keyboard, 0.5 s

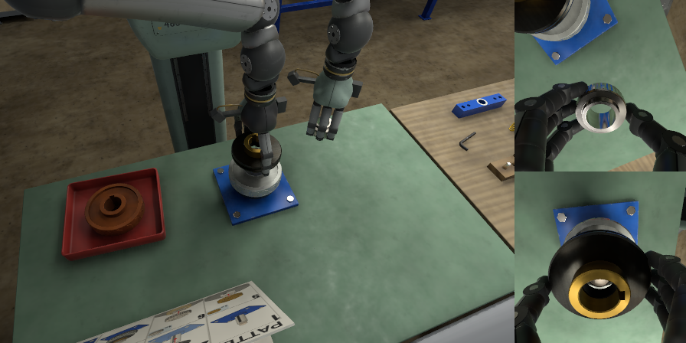R 17 553 489, -2 100 0, -33 -1 94, 109, tips 0 -64 146, 23 57 147, 0 63 147, -23 58 147. L 171 526 540, -1 100 1, 29 0 96, 49, tips 0 34 145, 23 -23 147, 0 -32 146, -23 -21 147. Base. Camera 716, 3 80 61, 100 -4 0

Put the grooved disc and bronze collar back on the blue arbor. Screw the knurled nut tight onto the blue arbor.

R> f29 x15 L> x15
